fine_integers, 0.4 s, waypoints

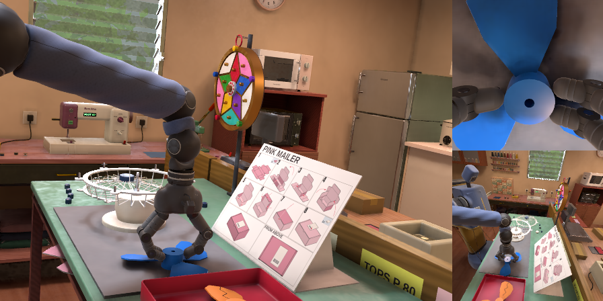R 771 -405 891, 0 0 -100, -99 -16 0, 47, tips 0 -35 160, 15 34 161, -15 34 161. Base. Camera 639 -1498 1333, 20 97 -16, 98 -19 10
77078,-40464,89144,23921,-20294,-17,4666,0,-3513,16032,1517,3412,16111,-1517,3395,16132,0,0,0

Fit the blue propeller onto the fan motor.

77043,-40439,88919,23946,-20297,39,3920,0,-3244,15851,1517,3119,16032,-1517,2665,16071,-55,60,-1
